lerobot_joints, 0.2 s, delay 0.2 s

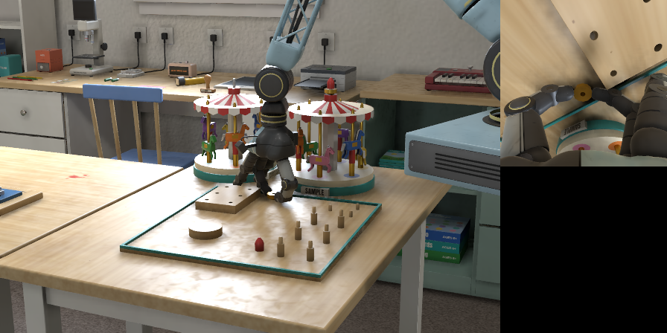R joints -4 42 10 118 -24 20 48, 621 118 13, 4 -1 -100, 97 -23 4, 28, tips 0 -28 158, 30 118 163, 0 23 160, -30 120 161. Torso joints 481. Base. Camera -646 1410 575, 70 -67 -26, -70 -72 -1
{"j1.pos": -3.8, "j2.pos": 42.1, "j3.pos": 10.4, "j4.pos": 118.1, "j5.pos": -24.5, "j6.pos": 20.1, "j7.pos": 48.0, "grip.pos": 19, "thumb_x.pos": 0.0, "thumb_y.pos": -28.5, "thumb_z.pos": 157.6, "index_x.pos": 30.3, "index_y.pos": 117.9, "index_z.pos": 162.9, "middle_x.pos": 0.0, "middle_y.pos": 23.2, "middle_z.pos": 159.7, "ring_x.pos": -30.3, "ring_y.pos": 120.0, "ring_z.pos": 161.2, "t1.pos": 481.2, "forward.pos": 0.0, "left.pos": 0.0, "turn_left.pos": 0.0}

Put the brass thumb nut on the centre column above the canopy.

{"j1.pos": -3.5, "j2.pos": 41.5, "j3.pos": 10.7, "j4.pos": 118.2, "j5.pos": -24.3, "j6.pos": 20.6, "j7.pos": 47.7, "grip.pos": 8, "thumb_x.pos": 0.0, "thumb_y.pos": -24.6, "thumb_z.pos": 156.7, "index_x.pos": 30.3, "index_y.pos": 111.8, "index_z.pos": 167.6, "middle_x.pos": 0.0, "middle_y.pos": 18.6, "middle_z.pos": 157.9, "ring_x.pos": -30.3, "ring_y.pos": 112.0, "ring_z.pos": 167.2, "t1.pos": 481.3, "forward.pos": -0.2, "left.pos": 0.0, "turn_left.pos": 0.0}
